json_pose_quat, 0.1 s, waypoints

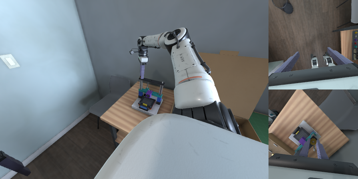R 396 -695 261, 0 0 -100, 58 -81 0, 28. L 479 95 192, 0 0 -100, 0 -100 0, 128. Base. Head -60 34. Camera 114 -77 592, 41 -72 -57, -87 -50 0
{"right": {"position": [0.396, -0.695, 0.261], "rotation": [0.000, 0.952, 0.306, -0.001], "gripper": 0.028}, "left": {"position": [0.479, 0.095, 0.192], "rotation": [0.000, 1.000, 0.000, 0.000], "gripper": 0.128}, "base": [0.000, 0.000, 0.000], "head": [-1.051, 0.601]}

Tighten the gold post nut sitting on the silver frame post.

{"right": {"position": [0.396, -0.695, 0.260], "rotation": [0.000, 1.000, 0.018, -0.001], "gripper": 0.018}, "left": {"position": [0.480, 0.095, 0.192]}, "head": [-1.049, 0.601]}
